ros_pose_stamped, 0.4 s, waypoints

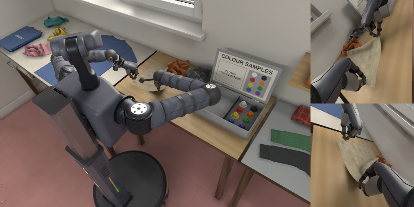R 457 8 48, 0 0 -100, 74 67 0, 0, tips 15 41 123, 16 55 124, 7 45 63, -10 43 56, -22 42 51. L 455 219 47, -1 0 -100, -72 69 0, 0, tips 14 -42 124, 17 -52 125, 7 -43 71, -10 -40 63, -21 -39 57. Base. Camera -259 -649 1006, 47 47 -75, 61 -79 -11
right_pose: {position: {x: 0.4568, y: 0.0077, z: 0.0475}, orientation: {x: -0.403, y: -0.915, z: 0.001, w: 0.000}}
right_gripper: {position: 0.0000}
right_thumb: {thumb_x: 0.0153, thumb_y: 0.0414, thumb_z: 0.1227}
right_index: {index_x: 0.0164, index_y: 0.0546, index_z: 0.1240}
right_middle: {middle_x: 0.0066, middle_y: 0.0455, middle_z: 0.0626}
right_ring: {ring_x: -0.0099, ring_y: 0.0430, ring_z: 0.0557}
right_little: {little_x: -0.0219, little_y: 0.0416, little_z: 0.0509}
left_pose: {position: {x: 0.4552, y: 0.2189, z: 0.0468}, orientation: {x: 0.393, y: -0.920, z: 0.000, w: 0.003}}
left_gripper: {position: 0.0000}
left_thumb: {thumb_x: 0.0140, thumb_y: -0.0420, thumb_z: 0.1237}
left_index: {index_x: 0.0166, index_y: -0.0520, index_z: 0.1251}
left_middle: {middle_x: 0.0066, middle_y: -0.0435, middle_z: 0.0709}
left_ring: {ring_x: -0.0098, ring_y: -0.0401, ring_z: 0.0630}
left_little: {little_x: -0.0208, little_y: -0.0390, little_z: 0.0570}
base: {forward: 0.0000, left: 0.0000, turn_left: 0.000}

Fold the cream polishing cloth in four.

right_pose: {position: {x: 0.4569, y: 0.0078, z: 0.0474}, orientation: {x: -0.403, y: -0.915, z: 0.002, w: 0.000}}
right_thumb: {thumb_x: 0.0187, thumb_y: 0.0638, thumb_z: 0.1124}
right_index: {index_x: 0.0211, index_y: 0.0323, index_z: 0.1127}
right_middle: {middle_x: 0.0066, middle_y: 0.0447, middle_z: 0.0632}
right_ring: {ring_x: -0.0100, ring_y: 0.0432, ring_z: 0.0556}
right_little: {little_x: -0.0215, little_y: 0.0416, little_z: 0.0508}
left_pose: {position: {x: 0.4535, y: 0.2168, z: 0.0436}, orientation: {x: 0.405, y: -0.914, z: 0.000, w: 0.003}}
left_gripper: {position: 0.0095}
left_thumb: {thumb_x: 0.0152, thumb_y: -0.0271, thumb_z: 0.1248}
left_index: {index_x: 0.0155, index_y: -0.0662, index_z: 0.1261}
left_middle: {middle_x: 0.0066, middle_y: -0.0435, middle_z: 0.0738}
left_ring: {ring_x: -0.0097, ring_y: -0.0406, ring_z: 0.0648}
left_little: {little_x: -0.0207, little_y: -0.0393, little_z: 0.0574}
base: {forward: 0.0000, left: 0.0000, turn_left: -0.001}
